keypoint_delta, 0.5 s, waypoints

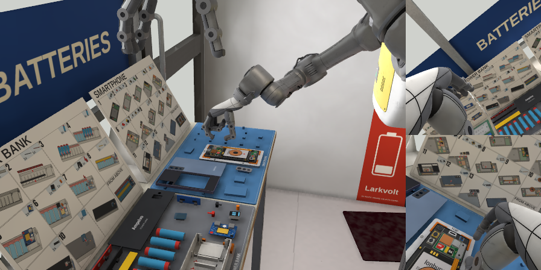R 49 564 1150, -5 98 -16, -96 0 29, 18, tips 16 27 122, 17 75 124, 7 47 80, -11 44 71. L -37 118 542, 0 100 0, 96 0 -27, 104, tips 9 10 133, 25 -112 135, 6 -113 135, -11 -113 131. Base. Camera 1464, 0 43 90, 100 1 0

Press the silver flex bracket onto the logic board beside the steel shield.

R500504491489500504506500499t501506500i501493500m500500500r500500499 L500500500 B500500500
